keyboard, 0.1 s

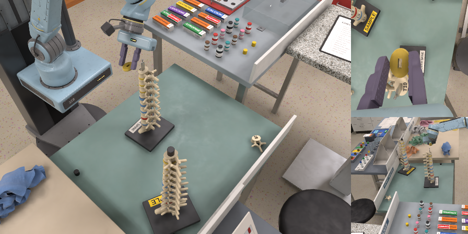R -135 592 672, -24 81 -54, -91 0 41, 27. Base. Camera 967, 2 78 62, 100 -2 0

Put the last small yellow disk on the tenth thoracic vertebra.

> d3 r3 w2 q1 x27
